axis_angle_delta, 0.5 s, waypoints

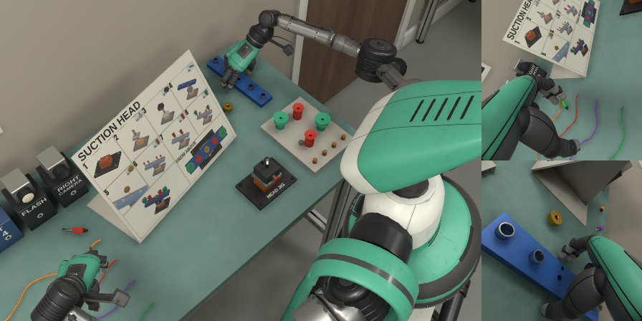R 626 -370 866, 20 -6 -98, 29 96 0, 76, tips 15 1 124, 24 91 125, 6 93 125, -10 40 66, -22 39 60. L 520 418 1052, 1 0 -100, -51 86 0, 65, tips 15 -7 125, 24 -87 126, 7 -87 125, -10 -41 66, -21 -39 59. Base. Camera 69 621 2099, 27 -49 -83, -88 -48 -1

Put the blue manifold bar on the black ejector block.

right position: 0.0 0.1 0.0; rotation: -0.99 0.03 -0.13 0.1; gripper: 5.8; thumb: 0.0 1.0 0.0; index: 0.0 -0.9 0.0; middle: 0.0 -1.0 0.0; ring: 0.0 0.0 0.1; little: 0.0 0.0 0.0
left position: 0.0 0.0 0.0; gripper: 6.5; thumb: 0.0 0.0 0.0; index: 0.0 0.0 0.0; middle: 0.0 0.0 0.0; little: 0.0 0.0 0.0
